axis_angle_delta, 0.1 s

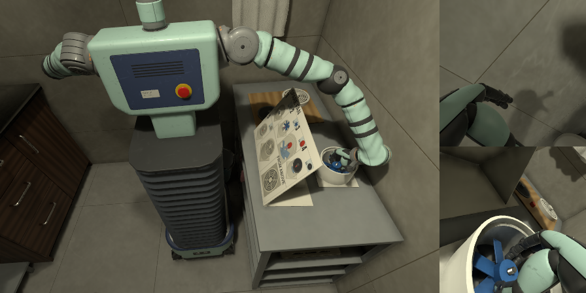R -123 -630 52, 0 0 -100, 99 16 0, 31, tips 13 18 104, 20 60 106, 5 62 106. L 413 177 271, 0 0 -100, -100 0 0, 81, tips 13 10 103, 18 -89 104, 3 -89 105. Base. Camera -646 -131 817, 67 -2 -74, -9 -100 -4

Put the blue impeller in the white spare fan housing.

right position: 0.0 0.0 0.0; gripper: 3.7; thumb: 0.0 -0.4 0.0; index: 0.0 0.5 0.0; middle: 0.0 0.5 0.0
left position: 0.0 0.0 0.0; rotation: -0.06 1.00 0.02 0.1
base: 0.0 0.0 0.0
